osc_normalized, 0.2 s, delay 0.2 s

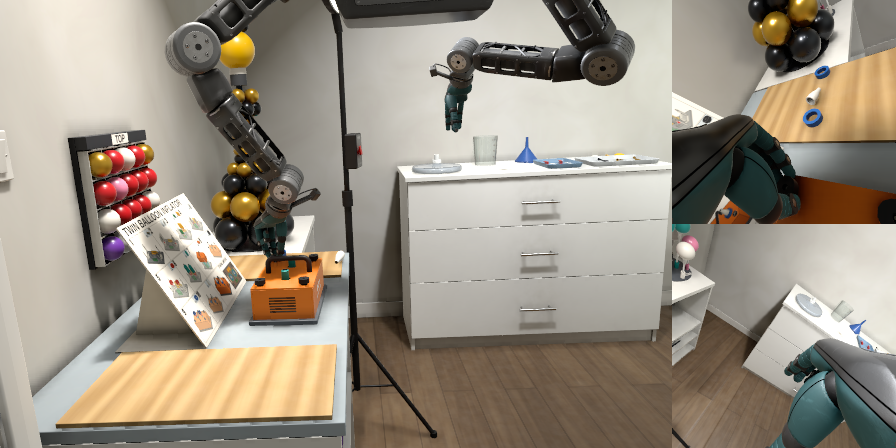R 370 -139 394, 0 0 -100, 100 -1 0, 96, tips 15 -12 123, 21 106 124, 4 106 125, -13 107 122. L 72 362 107, -1 1 -100, -76 -65 0, 16, tips 16 -29 124, 23 -60 125, 6 -61 125, -10 -43 56. Base. Camera -1239 100 476, 97 7 -22, 6 -100 -6

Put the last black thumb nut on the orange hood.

[0.000, 0.000, 0.000, 0.000, 0.000, 0.000, -1.00, 0.000, 0.000, 0.000, 0.000, 0.000, 0.000, 0.000, 0.000, 0.000, 0.000, 0.000, 0.000, 0.001, -0.007, 0.003, -0.004, -0.008, -0.671, 0.96, 0.000, 0.000, 0.000, 0.000, 0.000, 0.000, 0.000, 0.000, 0.000, 0.000, 0.000, 0.000, 0.000, 0.000, 0.000]
